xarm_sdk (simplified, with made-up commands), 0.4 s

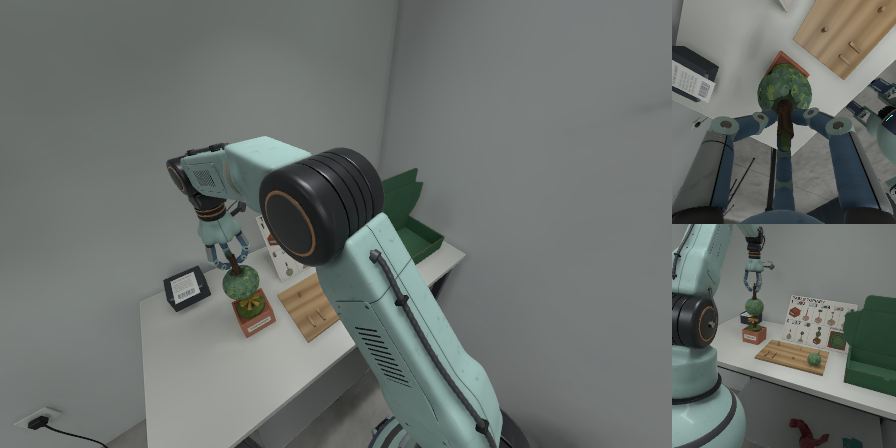R 543 153 299, 0 0 -100, -99 -11 0, 21, tips 0 -18 146, 16 9 147, -16 9 146. Base. Camera 43 161 747, 64 -45 -62, -57 -82 0
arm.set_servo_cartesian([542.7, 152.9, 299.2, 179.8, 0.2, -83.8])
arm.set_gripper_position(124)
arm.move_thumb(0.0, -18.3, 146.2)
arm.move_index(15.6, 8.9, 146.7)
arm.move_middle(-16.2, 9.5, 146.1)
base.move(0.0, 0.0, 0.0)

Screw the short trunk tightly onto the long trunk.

arm.set_servo_cartesian([542.7, 152.6, 298.8, 179.8, 0.2, -107.1])
arm.set_gripper_position(73)
arm.move_thumb(0.0, -12.9, 147.1)
arm.move_index(14.0, 8.6, 146.8)
arm.move_middle(-11.1, 6.5, 146.7)
base.move(-0.1, -0.1, 0.0)
